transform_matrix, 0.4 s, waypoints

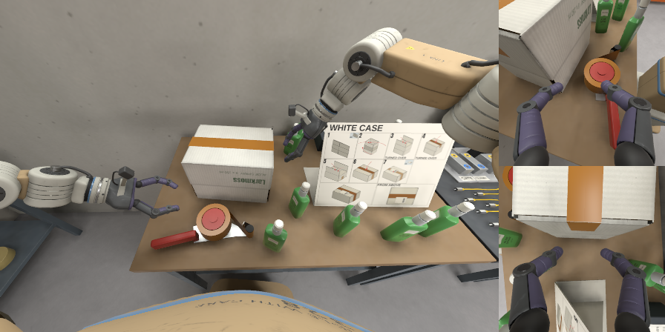R 508 -89 191, 1 44 -90, 100 -2 0, 60, tips 0 -38 146, 0 38 147. L 335 246 145, 31 -74 -59, -92 -39 0, 60, tips 0 39 146, 0 -38 146. Base. Head 4 48. Camera 96 8 564, 66 5 -75, 7 -100 0
right matrix: 0.013 1.000 0.009 0.508 0.899 -0.015 0.438 -0.089 0.438 0.002 -0.899 0.191; gripper: 0.060; thumb: 0.000 -0.038 0.146; index: 0.000 0.038 0.147
left matrix: 0.234 -0.920 0.314 0.335 -0.542 -0.391 -0.744 0.246 0.807 0.004 -0.590 0.145; gripper: 0.060; thumb: 0.000 0.039 0.146; index: 0.000 -0.038 0.146
base: 0.000 0.000 0.000
head: 0.070 0.839

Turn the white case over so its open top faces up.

right matrix: 0.013 1.000 0.009 0.509 0.899 -0.015 0.438 -0.090 0.438 0.002 -0.899 0.190; thumb: 0.000 -0.039 0.146
left matrix: 0.048 -0.999 0.003 0.483 -0.626 -0.033 -0.779 0.277 0.778 0.035 -0.627 0.184
